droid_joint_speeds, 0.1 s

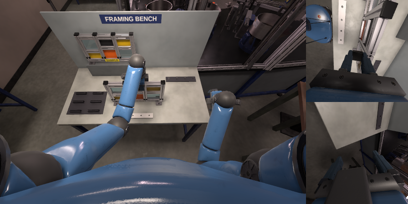R joints 18 -2 128 -2 -94 -110, 476 -355 264, 48 -20 -85, 88 6 48, 94. L joints -17 29 90 0 -113 -73, 587 64 265, 10 -3 -99, 99 0 10, 29. Torso joints 845. Base. Camera 97 -1 909, 50 0 -86, -1 -100 0

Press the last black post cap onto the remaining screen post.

[0.01, -0.01, 0.02, 0.01, 0.00, -0.01, 0.00, 0.02, 0.62, -0.96, -0.01, 0.04, -0.03, 0.80, -0.001, 0.000, 0.000, 0.00]
